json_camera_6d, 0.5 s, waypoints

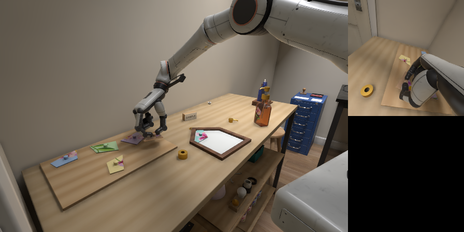R -80 81 711, 18 98 9, -85 20 -50, 2, tips 25 49 154, 26 82 157, 9 62 95, -14 59 85, -30 57 77. Base. Camera 387, -1 -93 -36
{"arm": {"position": [-0.080, 0.081, 0.711], "rotation": [0.503, -0.015, -0.864, -0.846, 0.196, -0.495], "gripper": 0.002, "thumb": [0.025, 0.049, 0.154], "index": [0.026, 0.082, 0.157], "middle": [0.009, 0.062, 0.095], "ring": [-0.014, 0.059, 0.085], "little": [-0.030, 0.057, 0.077]}, "base": [0.000, 0.000, 0.000]}

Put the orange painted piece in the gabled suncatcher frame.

{"arm": {"position": [-0.035, 0.057, 0.723], "rotation": [-0.020, 0.031, -0.999, -1.000, 0.016, 0.021], "gripper": 0.000, "thumb": [0.025, 0.051, 0.153], "index": [0.027, 0.079, 0.156], "middle": [0.009, 0.063, 0.096], "ring": [-0.015, 0.059, 0.084], "little": [-0.030, 0.057, 0.077]}, "base": [0.000, 0.000, 0.000]}
